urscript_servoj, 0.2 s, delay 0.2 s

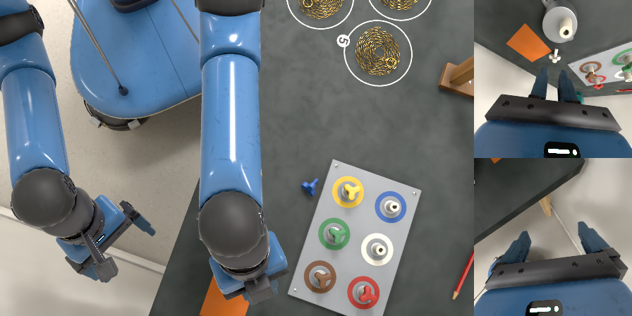R joints 3 11 107 6 -92 156, 583 -216 804, 44 8 -89, 36 -93 9, 94. L joints -25 44 65 -11 -81 22, 726 -36 871, 50 -2 -87, 4 100 0, 24. Torso joints 569. Camera 606 -24 1608, -10 6 -99, 43 90 1
servoj([0.0450, 0.1978, 1.8700, 0.1020, -1.6122, 2.7302]) # right
rq_move(0) # right
servoj([-0.4328, 0.7617, 1.1416, -0.1938, -1.4166, 0.3794]) # left
rq_move(190) # left
set_torso([0.569])

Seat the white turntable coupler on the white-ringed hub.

servoj([-0.4305, 0.7606, 1.0903, -0.1947, -1.3650, 0.3881]) # left
